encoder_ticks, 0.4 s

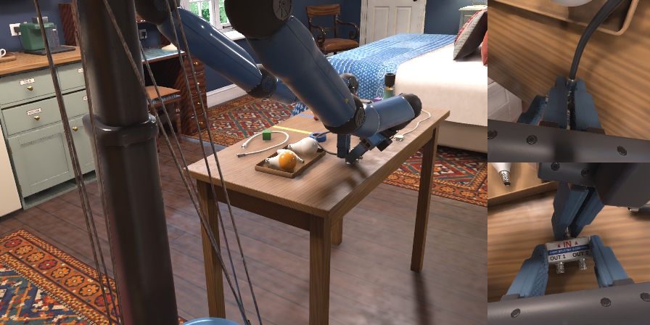R joints -12 40 46 40 -93 82, 597 37 32, -22 61 -76, 94 33 0, 54. L joints -6 43 43 24 -106 -59, 586 77 25, -37 -35 -86, 83 29 -48, 11. Torso joints 628. Base. Camera -383 -887 559, 49 78 -38, 84 -55 -5
1916,2505,2577,2501,995,2981,54,1981,2542,2538,2319,840,1376,11,628,0,0,2048

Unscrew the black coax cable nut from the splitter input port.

1916,2504,2580,2499,995,2982,44,1979,2530,2564,2313,838,1379,26,628,0,0,2048
